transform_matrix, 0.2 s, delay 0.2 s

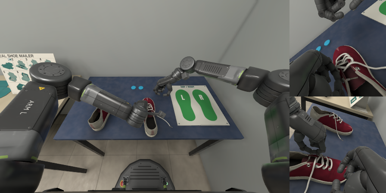R 489 -102 157, -30 8 -95, 27 96 -1, 6, tips 18 32 107, 18 62 108, 7 43 74, -10 40 66, -21 39 59. L 417 -1 84, 12 -6 -99, -99 4 -12, 0, tips 18 -38 106, 20 -51 108, 7 -44 68, -10 -42 61, -21 -41 55. Base. Head 0 46. Camera 101 -1 601, 65 0 -76, 0 -100 0
right matrix: -0.916 0.267 -0.299 0.489 0.255 0.964 0.077 -0.102 0.308 -0.006 -0.951 0.157; gripper: 0.006; thumb: 0.018 0.032 0.107; index: 0.018 0.062 0.108; middle: 0.007 0.043 0.074; ring: -0.010 0.040 0.066; little: -0.021 0.039 0.059
left matrix: -0.044 -0.992 0.115 0.417 -0.998 0.038 -0.057 -0.001 0.052 -0.117 -0.992 0.084; gripper: 0.000; thumb: 0.018 -0.038 0.106; index: 0.020 -0.051 0.108; middle: 0.007 -0.044 0.068; ring: -0.010 -0.042 0.061; little: -0.021 -0.041 0.055
base: 0.000 0.000 0.000
head: -0.001 0.800

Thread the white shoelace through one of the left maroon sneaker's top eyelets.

right ring: -0.010 0.040 0.065
left matrix: -0.043 -0.993 0.114 0.417 -0.998 0.037 -0.058 -0.001 0.053 -0.116 -0.992 0.084; gripper: 0.005; thumb: 0.018 -0.032 0.106; index: 0.018 -0.062 0.108; middle: 0.007 -0.044 0.074; ring: -0.010 -0.040 0.064; little: -0.021 -0.041 0.057
